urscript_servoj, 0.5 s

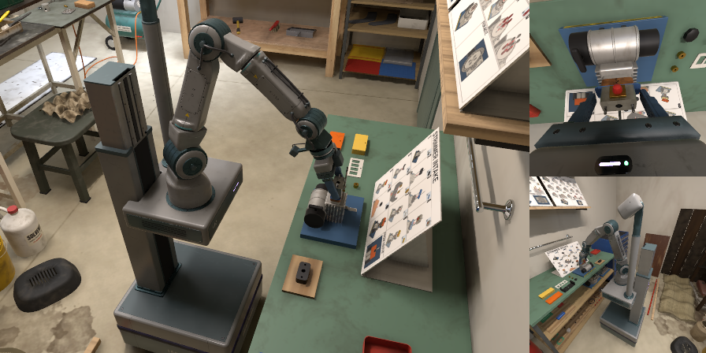R joints -48 12 -47 122 20 26 -13, 538 39 143, 42 1 -91, -2 100 1, 80. Torso joints 384. Base. Camera 621 -967 987, -23 74 -63, 96 30 0
servoj([-0.8383, 0.2176, -0.8276, 2.1211, 0.3411, 0.4609, -0.2326])
rq_move(70)
set_torso([0.384])
set_base([0.000, 0.000, 0.0000])

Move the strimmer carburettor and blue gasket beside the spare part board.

servoj([-0.8395, 0.2171, -0.8281, 2.1207, 0.3395, 0.4615, -0.2307])
rq_move(130)
